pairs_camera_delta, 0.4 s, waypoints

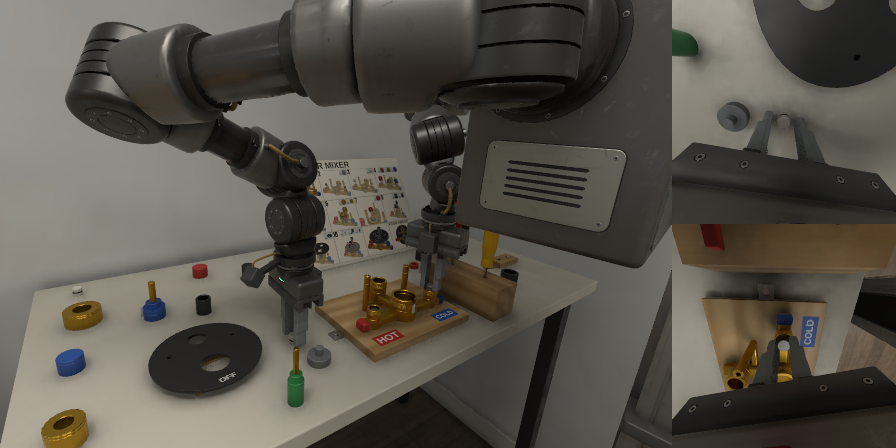R 193 119 732, -4 96 29, 76 21 -61, 16. L -74 190 631, -4 96 29, -57 -26 78, 31. Base. Camera 386, 4 -96 -29

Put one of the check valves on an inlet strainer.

R: position x=+0 y=+0 z=+0 grip=-3 | L: position x=+0 y=+0 z=+0 grip=-17 | base forward=+0 left=+0 turn_left=+0.0
